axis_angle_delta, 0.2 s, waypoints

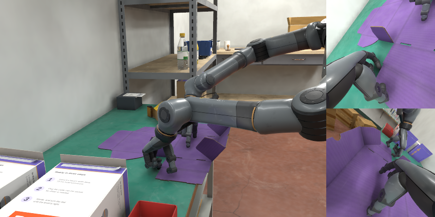R 588 20 777, 1 5 -100, 13 99 5, 65, tips 17 -10 123, 28 98 125, 6 44 75, -13 41 67. L 618 281 765, -16 9 -98, -87 46 19, 25, tips 17 -18 108, 27 -77 109, 6 -44 75, -13 -40 67. Base. Camera 364 1070 1199, 29 -92 -27, -96 -29 -3

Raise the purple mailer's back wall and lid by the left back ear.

right position: 0.1 -0.2 -0.7; rotation: 0.86 -0.09 0.50 1.3; gripper: 5.0; thumb: -0.5 0.5 0.0; index: 0.0 0.0 0.0; middle: 0.0 0.0 0.0; ring: 0.0 0.0 -0.1
left position: -0.8 0.1 -0.6; rotation: 0.26 0.96 0.02 1.1; gripper: 2.4; thumb: 0.0 0.0 0.0; index: 0.0 0.3 0.1; middle: 0.0 0.0 0.0; ring: 0.0 0.0 0.0
base: 0.0 0.0 0.0
